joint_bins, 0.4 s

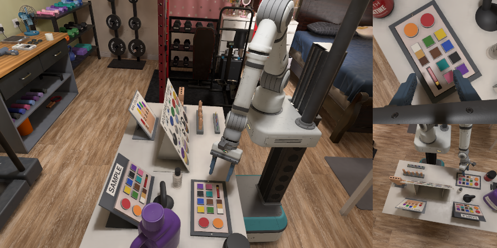R joints -51 35 130 158 9 -166, 354 380 919, 20 34 -92, 86 -51 0, 60. Torso joints 594. Camera 554 981 1607, -7 -80 -59, -100 5 5

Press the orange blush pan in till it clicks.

done
